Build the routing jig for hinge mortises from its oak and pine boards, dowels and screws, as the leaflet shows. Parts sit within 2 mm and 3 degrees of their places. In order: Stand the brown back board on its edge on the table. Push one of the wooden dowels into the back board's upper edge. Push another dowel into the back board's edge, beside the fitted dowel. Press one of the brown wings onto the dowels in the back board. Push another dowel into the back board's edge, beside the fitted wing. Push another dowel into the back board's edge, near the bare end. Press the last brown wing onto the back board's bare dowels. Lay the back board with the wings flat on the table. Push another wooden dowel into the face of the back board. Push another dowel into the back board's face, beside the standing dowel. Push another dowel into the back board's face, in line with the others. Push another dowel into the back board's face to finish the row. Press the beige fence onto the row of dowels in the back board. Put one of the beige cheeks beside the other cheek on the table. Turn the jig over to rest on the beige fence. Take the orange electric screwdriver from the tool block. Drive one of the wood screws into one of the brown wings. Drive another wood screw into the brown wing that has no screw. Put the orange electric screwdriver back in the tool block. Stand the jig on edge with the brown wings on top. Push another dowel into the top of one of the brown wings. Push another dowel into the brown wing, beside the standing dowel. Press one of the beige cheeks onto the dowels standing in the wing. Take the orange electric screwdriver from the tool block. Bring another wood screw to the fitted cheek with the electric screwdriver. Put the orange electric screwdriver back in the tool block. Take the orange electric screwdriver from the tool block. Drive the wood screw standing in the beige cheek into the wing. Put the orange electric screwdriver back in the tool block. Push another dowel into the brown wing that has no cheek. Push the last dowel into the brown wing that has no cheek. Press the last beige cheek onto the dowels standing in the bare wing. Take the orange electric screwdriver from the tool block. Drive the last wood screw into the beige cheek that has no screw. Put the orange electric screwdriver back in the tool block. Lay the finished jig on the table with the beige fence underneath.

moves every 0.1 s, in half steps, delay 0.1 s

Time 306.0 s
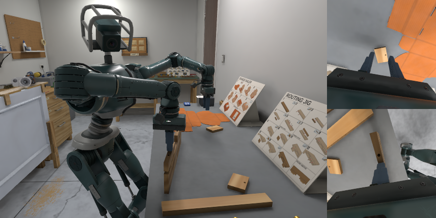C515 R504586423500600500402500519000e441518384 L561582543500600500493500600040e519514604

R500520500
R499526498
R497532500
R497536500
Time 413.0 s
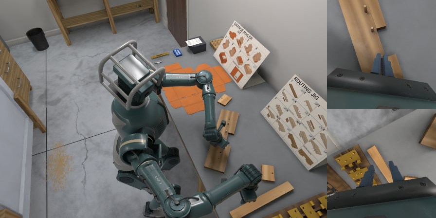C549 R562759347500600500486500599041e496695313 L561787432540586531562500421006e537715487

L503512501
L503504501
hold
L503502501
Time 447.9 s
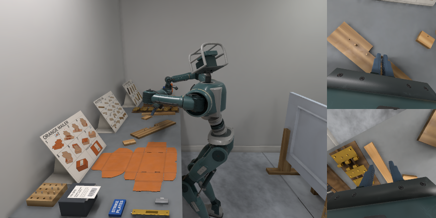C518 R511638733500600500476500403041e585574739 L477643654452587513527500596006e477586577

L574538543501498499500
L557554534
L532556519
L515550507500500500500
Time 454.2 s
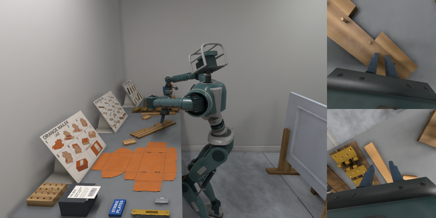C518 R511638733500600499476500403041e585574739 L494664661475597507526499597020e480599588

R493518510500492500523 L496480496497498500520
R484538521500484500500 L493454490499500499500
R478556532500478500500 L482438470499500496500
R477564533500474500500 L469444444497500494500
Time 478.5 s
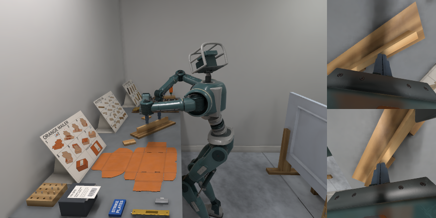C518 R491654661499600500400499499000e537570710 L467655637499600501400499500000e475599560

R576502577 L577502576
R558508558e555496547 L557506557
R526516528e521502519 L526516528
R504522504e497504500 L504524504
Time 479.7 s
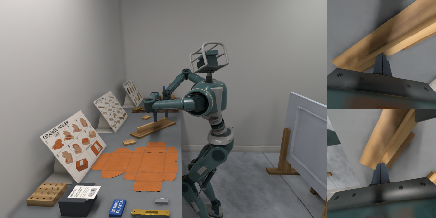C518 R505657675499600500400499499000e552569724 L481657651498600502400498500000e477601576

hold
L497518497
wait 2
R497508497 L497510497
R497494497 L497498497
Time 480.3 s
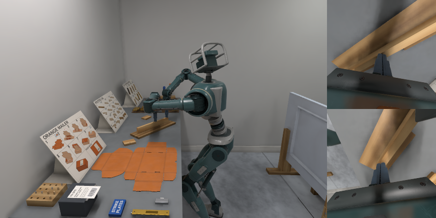C518 R505657675499600500400499499000e552569724 L481657651499600501400499500000e477601576

R478490477 L478492477
R449490449 L449492449
R428496427 L428496427
R423500422 L423500422
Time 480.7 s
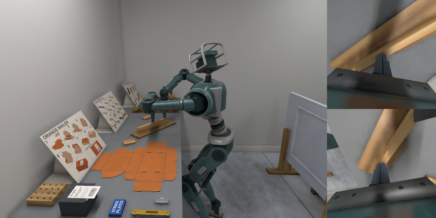C518 R498655668500600500400500499000e547569720 L474656644499600501400499500000e476600570

R426502425 L426500425
R426502425 L426500425
R424500423 L426502425
R424502423 L426502425
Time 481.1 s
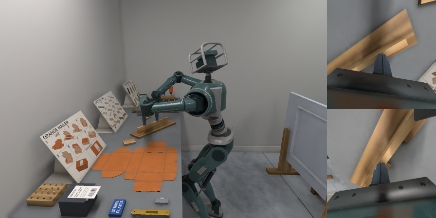C518 R484655654500600500400500499000e533573705 L460656630499600501400499500000e475600555

R443506443 L443508443
R474516475 L472518474
R494524497 L494524497
R500528503 L500532500
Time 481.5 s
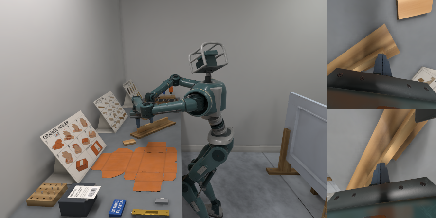C518 R473656643500600500400500499000e525578691 L449657618499600502400499500000e476600547

R500538503 L500542500
R500548503 L501552501
R500552503 L501556501
hold
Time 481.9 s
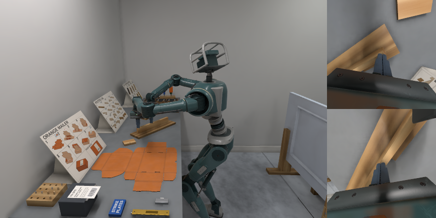C518 R473657642498600500400498499000e525578691 L449657618497600502400497500000e476600547

R500540503 L501542501
R500524503 L501524501
R500518503 L501516501
R500516503 L501514501
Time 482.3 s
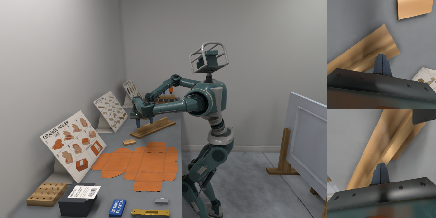C518 R473657642500600500400500499000e525578691 L449657618499600501400499500000e476601548

hold
hold
R500504503 L500502503
R505494509 L506492506
R532490533e522472537 L532490533
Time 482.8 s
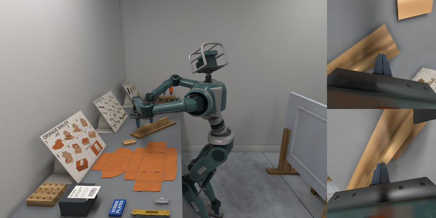C518 R473657642500600500400500499000e525578691 L449657618499600501400499500000e476601547

R559492562 L561492561
R576498577 L576498577
R577502578 L577502578e497496564
R574502575 L574502575
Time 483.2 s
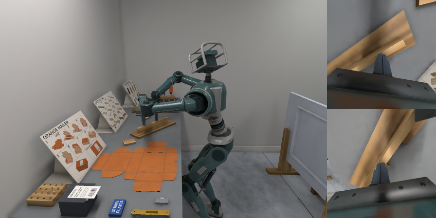C518 R485655655499600500400499499000e532572703 L461656631499600501400499500000e475600555

R574502575 L574500575
R576502577 L577502576
R570502568 L569504570
R546510545 L544510544
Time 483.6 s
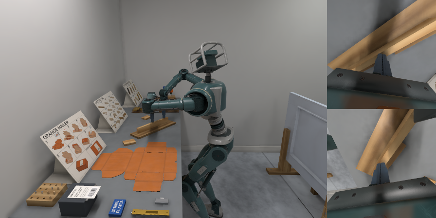C518 R499655669499600500400499499000e546569719 L475656645499600501400499500000e476600569

R517518517 L517520517
R500524500 L500526500
R499530499 L499532499
R499538499 L497542500
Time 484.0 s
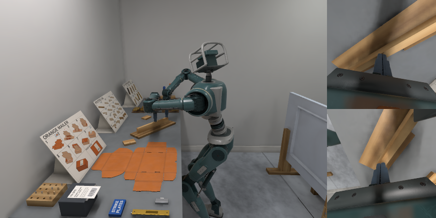C518 R505656675499600501400499499000e552569724 L481657651498600502400498500000e477601575

R499544499 L497550500
R499546499
R497542497 L496548498
R497528497 L496534498
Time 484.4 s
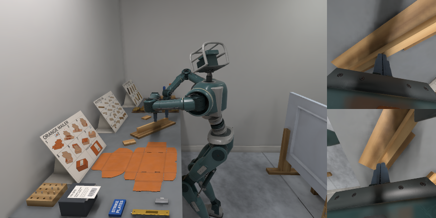C518 R505657675498600501400498499000e552570724 L481657651498600502400498500000e477601576

R497516497 L497518497
R497514497 L497516497
hold
R497512497
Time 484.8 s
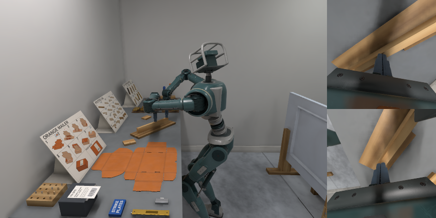C518 R505657675499600500400499499000e552570724 L481657651499600501400499500000e477601576

hold
L496514498
R497502497 L497504497
R493492493e495488491 L493494493
R468490467 L465492467
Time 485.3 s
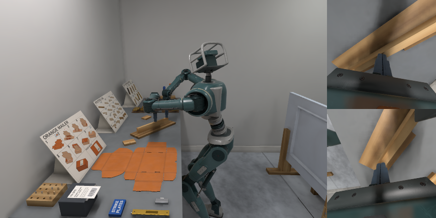C518 R505657675500600500400500499000e552570724 L481657651499600501400499500000e477601575

R439492439 L439492439
R424500423 L424500423
R423502422 L423502424
R426502425 L426502425
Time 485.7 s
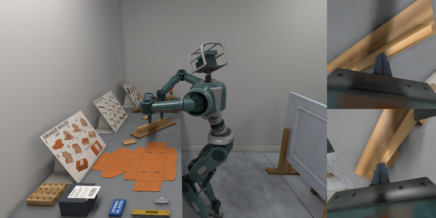C518 R493656663500600500400500499000e541570715 L468656638499600501400499500000e475600565

R426500425 L426500425
R424500423 L424500423
R430502429 L430502429
R456512454 L454512455
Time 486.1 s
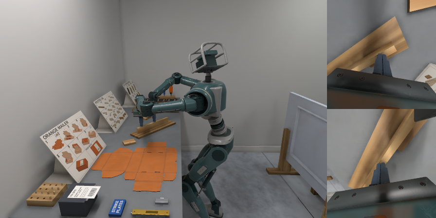C518 R479655649500600500400500499000e529574698 L455656624499600501400499500000e475599551

R482520484 L485522484
R499526501 L500526500
R498532504 L500536500
R498542504 L500546500
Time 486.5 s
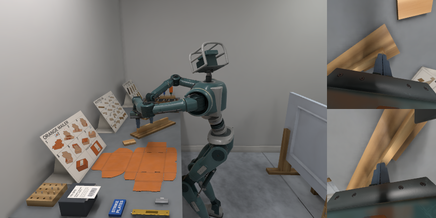C518 R473657642499600500400499499000e525578691 L449657618498600502400498500000e476600547

R498550504 L500554500
R500552503 L501556501
R500548503 L501550501
R500534503 L501534501
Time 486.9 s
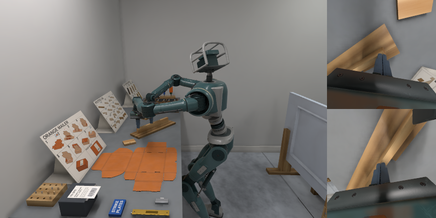C518 R473657642498600500400498499000e524578691 L449658618497600502400497500000e476600548

R500518503 L501516501
R501514504 L501512501
hold
hold
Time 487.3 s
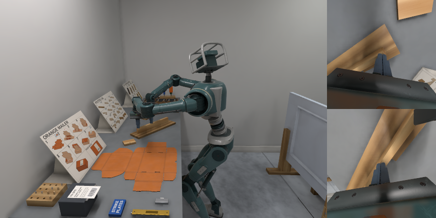C518 R473657642500600500400500499000e525578691 L449658618499600501400499500000e476600548

R498502504 L501500501
R505492509 L506490506
R530490535 L530488532
R559492562 L561492561
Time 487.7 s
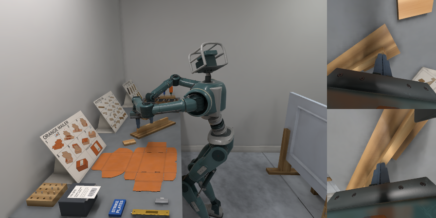C518 R474656644500600500400500499000e525577692 L450657619499600501400499500000e476600548

R573500577e550470579 L576500577
R576502577e557472578 L577502578
R576502574e562478574 L574502575
R577500576 L574502575
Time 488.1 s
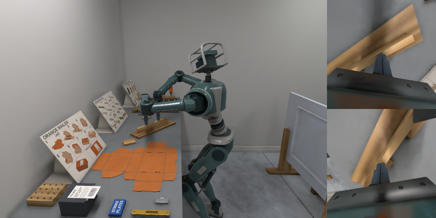C518 R487656657499600500400499499000e535571708 L463656633499600501400499500000e475600558

R576500577 L576502577
R569502570 L569502570
R546512545 L544510544
R515520516 L514520515
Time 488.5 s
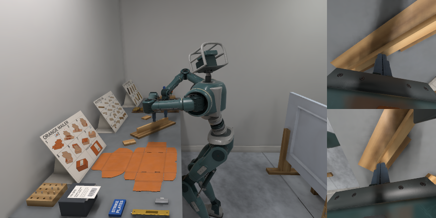C518 R504656674499600500400499500000e550569722 L480656650499600501400499500000e476601573

R500524500 L500526500
R499528499 L499530499
R499538499 L499542499
R499544499 L499550499
